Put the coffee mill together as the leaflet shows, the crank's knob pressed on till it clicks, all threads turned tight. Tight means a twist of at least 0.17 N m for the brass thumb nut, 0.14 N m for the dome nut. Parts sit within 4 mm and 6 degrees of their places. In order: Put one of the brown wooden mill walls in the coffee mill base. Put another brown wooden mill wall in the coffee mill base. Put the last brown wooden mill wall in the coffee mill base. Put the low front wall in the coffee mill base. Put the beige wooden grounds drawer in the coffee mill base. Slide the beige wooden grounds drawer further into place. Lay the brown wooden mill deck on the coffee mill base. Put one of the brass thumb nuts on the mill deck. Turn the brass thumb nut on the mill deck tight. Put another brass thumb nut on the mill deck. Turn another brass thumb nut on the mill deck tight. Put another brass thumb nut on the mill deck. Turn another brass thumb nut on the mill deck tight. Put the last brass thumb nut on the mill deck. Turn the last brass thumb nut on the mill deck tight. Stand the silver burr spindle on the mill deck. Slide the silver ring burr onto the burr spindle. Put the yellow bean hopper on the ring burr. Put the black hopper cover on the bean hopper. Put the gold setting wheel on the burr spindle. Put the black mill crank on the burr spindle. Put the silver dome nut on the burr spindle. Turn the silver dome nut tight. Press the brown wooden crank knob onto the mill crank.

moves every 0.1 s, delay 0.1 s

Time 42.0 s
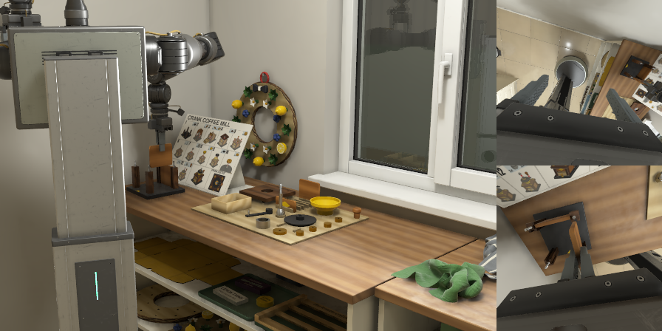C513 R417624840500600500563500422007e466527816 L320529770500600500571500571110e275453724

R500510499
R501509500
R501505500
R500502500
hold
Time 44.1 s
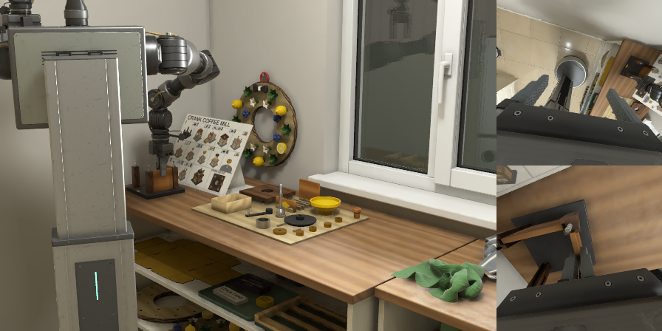C513 R417647840500600500563500422007e461543815 L320529770500600500571500571110e275453724

hold
hold
R500500499
hold
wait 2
R500496500e498494502
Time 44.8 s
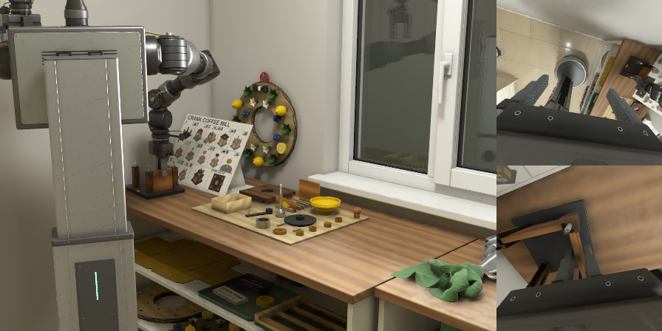C513 R417647840500600500563500422020e461543815 L320529770500600500571500570110e275453724

R500491500
R500480500
R502472499500501500500
R509467497500503500500
R519466495500506499500
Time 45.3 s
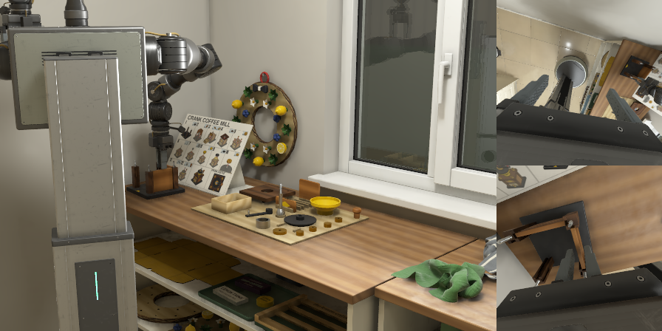C513 R419636839500600500561500421020e465535815 L320529770500600500571500571110e275453724

R530471492500509500500
R539477489500512500503
R546485487499514500500
R552491485499516500504e547493478
R555496484500517500500e548493475
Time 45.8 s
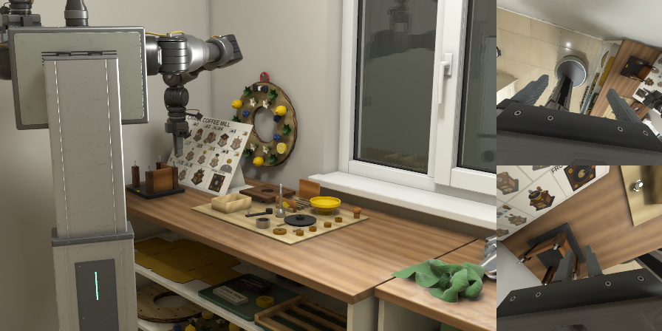C513 R440625834500600500541500409025e488528808 L320529770500600500571500570110e275453724

R557498483500518500503e548497470
R561499482500519500500e549500465
R565499482500520500500
R566501481500521500500
R567502480499521500500
